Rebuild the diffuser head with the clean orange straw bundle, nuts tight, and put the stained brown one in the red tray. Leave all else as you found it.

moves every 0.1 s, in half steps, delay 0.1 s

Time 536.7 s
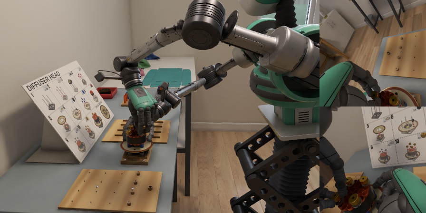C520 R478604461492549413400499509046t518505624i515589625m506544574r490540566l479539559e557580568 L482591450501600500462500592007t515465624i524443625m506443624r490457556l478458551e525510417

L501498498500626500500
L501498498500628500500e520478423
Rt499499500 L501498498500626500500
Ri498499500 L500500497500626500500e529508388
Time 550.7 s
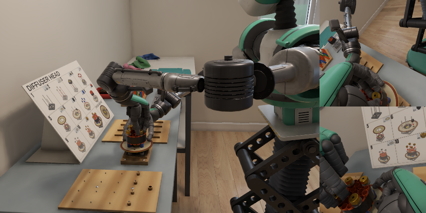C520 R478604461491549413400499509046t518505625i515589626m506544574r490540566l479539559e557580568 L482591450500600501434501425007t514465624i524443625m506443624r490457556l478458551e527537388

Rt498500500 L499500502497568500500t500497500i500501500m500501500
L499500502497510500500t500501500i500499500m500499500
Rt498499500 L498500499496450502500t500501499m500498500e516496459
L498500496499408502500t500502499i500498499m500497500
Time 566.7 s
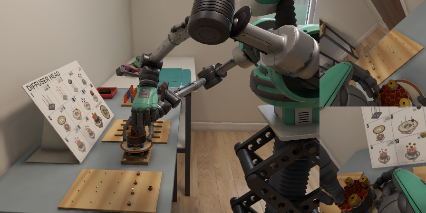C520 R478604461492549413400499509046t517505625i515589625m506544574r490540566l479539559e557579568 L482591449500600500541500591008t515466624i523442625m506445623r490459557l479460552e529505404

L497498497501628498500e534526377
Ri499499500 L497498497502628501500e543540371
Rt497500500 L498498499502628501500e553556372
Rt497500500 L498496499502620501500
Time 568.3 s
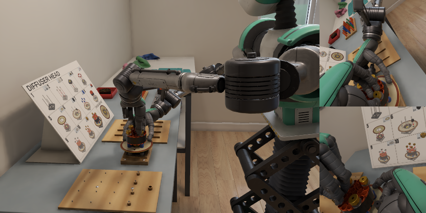C520 R478604461491549413400499509047t517504624i515589626m506544574r490540566l479539559e557580568 L481591449500600500479500402006t513464624i524440625m506445624r490457556l478458551e535536376

L502502501500626500500t501490497
L503500500499624502500t501491497
L503502500497584500500t500496499i499503499e471498575
L501502498496528499500t500501500i500499500m500499500
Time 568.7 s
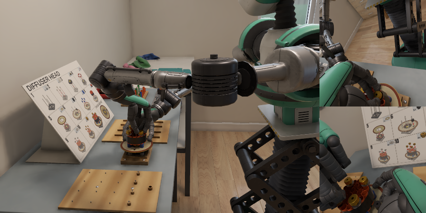C520 R478604461492549413400499509047t517504624i516589625m506544574r490540566l479539559e557580568 L481591450500600501412501452005t514464624i524440625m506448623r490457556l478458551e524537396

Rt498501500i498500500 L501500496497468500500i500498500m500497501
L501502493497420500500t500501500i500498500m500496501e527498428
Rt498502500 L501500493499392502500t500501500i500497500m500496501
L500500494499382502500t501504500i500495500m500493501e561490394
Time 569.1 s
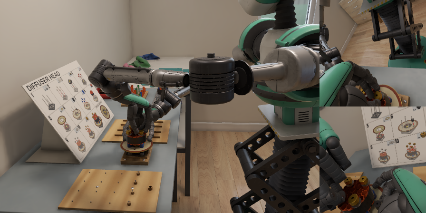C520 R478604461492549413400499509047t517504624i515589625m506544574r490540566l479539559e557580568 L482591450501600500430500428010t513467624i524438625m506445623r490457556l478458551e529537385

Rt499502501 L498498496499378502500t502505500i500497500m500491501r500502504l500501501
Ri498500500 L500498497500378500500t502504500i500499500m500491501r500501504l501502505
L501500498502388501500t501502500m500495501r500502507l501502507e560472432
L500498497503400503500m500499501l501502506
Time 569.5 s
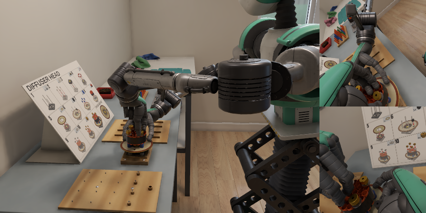C520 R478604461492549413400499509046t518506625i515589625m506544574r490540566l479539559e557579568 L482591449501600499507498400021t515472624i524435625m506435624r490459560l478459553e541533369

L501498498502408501500r500501505l500500503e536458470
Rt499500500i498499500 L500498500502414501500r500500502l500500502
L502498501502418501500r500500502l500500502e511482493
Rt499499499 L502502501500416500500
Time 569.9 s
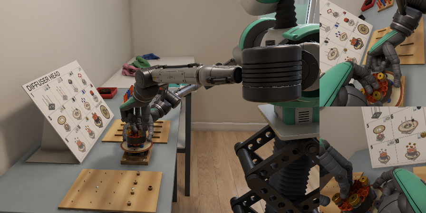C520 R478604461492549413400499509046t518506625i515589625m506544574r490540566l479539559e557579568 L481591449500600500566499424021t515472624i524435625m506435625r490460565l478460558e546526364

L498500499500412500500
L497496500499406502500
L499500502498396499500
L499500502498388499500
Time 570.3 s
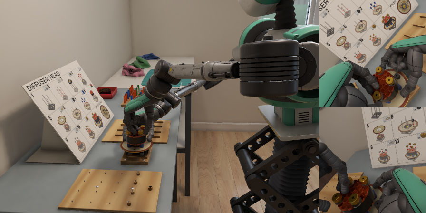C520 R478604461491549413400499509046t518505624i515589625m506544574r490540566l479539559e557580568 L482591449500600500598500479021t515472624i524435625m506436625r490460566l478461559e541526370

L497502500497382500500e435494586
L499502502497380500500t500499500m500501500
L502502501497378500500t500495500i500504500m500505500e443500601
L503502500498380499500
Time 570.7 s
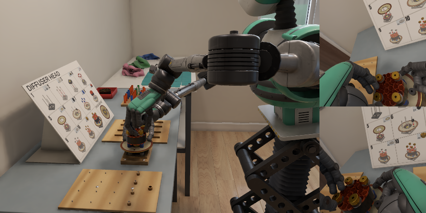C520 R478604461491549413400499509046t518505624i515589625m506544574r490540566l479539559e557580568 L481591449500600501581500558021t515471624i524435625m506436625r490460566l479461559e529525387

L502500501498414499500t500495500i500505500m500505500e471500572
L502502501498460499500t501499500i499500500m501500500
L500500500498490499500t501495498i499501499m500501499l500500499
Lt502491497i499503499m500503498r500500497l500500498
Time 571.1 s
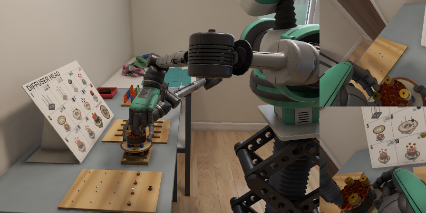C520 R478604461491549413400499509046t518505624i515589625m506544574r490540566l479539559e557580568 L482591449500600500544500590013t514468625i524440625m506441625r490460566l479461559e525525396

Rt498499501 Lt502486495i499505498m500505497l501500497
Ri498499500 L498500499500502500500r500500497
L497500497500538500500i500505498m500503499r500500497l501499498
L497500497501584498500r500500497l501500498
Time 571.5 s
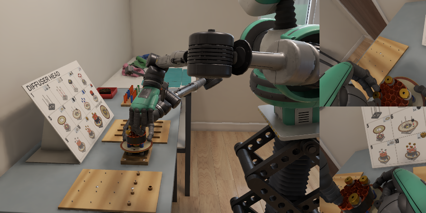C520 R478604461492549413400499509046t518505625i515589625m506544574r490540566l479539559e557580568 L482591450500600500546500589008t514465623i523440624m506443623r490460563l479460557e526525394

L498500496501612498500t502489497l500500498e542488413
L498500496501618498500i499505499r500500497l500500498
L497498497500620500500t498489497l500500498e560498407
Rt497499499 L496498499502620501500
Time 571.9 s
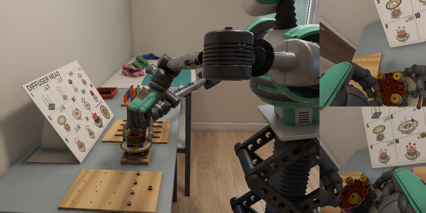C520 R478604461492549413400499509046t519505625i514589625m506544574r490540566l479539559e557580568 L482591449501600500591499542007t518465623i524440625m506445623r490460560l479460554e533524381

Rt497498499 L497498500503614500500t498489497i499508498m500500501r500499498l500499498
Ri499498500 L499500502503606500500e548506446
L499500502503596503500t499491497m500498501
Rt497499500i499498500 L497498503503588503500t499490497i498509497m500499501r499499499l500499499
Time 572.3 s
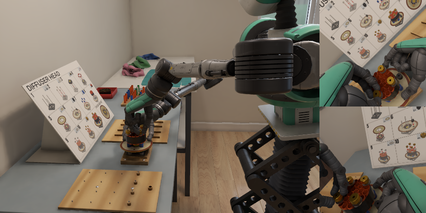C520 R478604461491549414400499509047t518504624i514589625m506544574r490540566l479539559e557580568 L482591449501600499593498464006t516464624i524439625m506446623r491459557l479459552e544525367

L496498502502584501500
L497500500500582500500t500493498i498507498m500498501r499499499l500499499
Rt497500500 L499500502500584500500t500491497m500499500r500499499e484538510
L500500503501586498500t501490496i498508497m500500499r500498499e473556519
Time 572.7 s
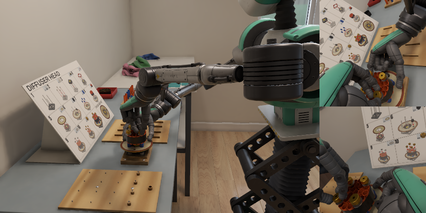C520 R478604461491549413400499510048t517504624i515589625m506544574r490540566l479539559e557580568 L481591449500600499550499413007t514464624i524440625m506445624r490458556l478458551e545530366

L500502503501594498500t501492497i499508497m500502499
Rt497501500 L500504500500606500500t501490497i499508497r500499500
L500500503500588500500t501489496i499509497m500502499
Rt498501500i499499500 L502500501501546498500t501491497i498509497m500499500
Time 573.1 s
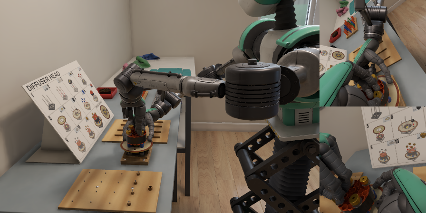C520 R478604461491549413400499510048t517504624i515589625m506544574r490540566l479539559e557580569 L481591449500600499492499400006t515464623i524439625m506446623r490457556l478458551e538537372

Lt500490497i498509497m500499501
Rt498502500 Lt500488496
Lt500489497
Lt500495499i499504499m501500500
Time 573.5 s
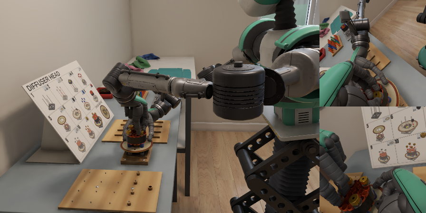C520 R478604461491549413400499509047t517504624i515589625m506544574r490540566l479539559e557580569 L481591450500600500473500404006t515464624i523440625m506446623r490457556l478458551e535538375

Lt500501500i500499500m500500499
Lm500499500
Rt498502500 Lt500502500i500498500m500498500
Lt500502500i500498500m500496501
Lt500503500i500497500m500495501
Rt498502500 Lt500505500i500497500m500489502r500500503l500500502
Li500497500m500488502r500502506l501502505
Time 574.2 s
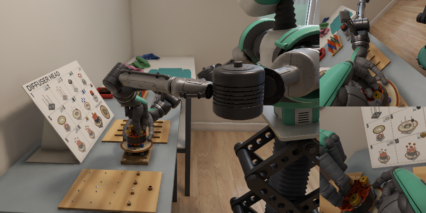C520 R478604461491549413400499509047t517504624i515589625m506544574r490540566l479539559e557580569 L481591450500600500472500404013t515468624i523437625m506443623r490457556l478458551e535538375

Ri498499500 Lm501491501r500501504l501503505
Lt500502500m501497501r500502506l501502505
Ll500500503
Lm500501501r500502503l500500503
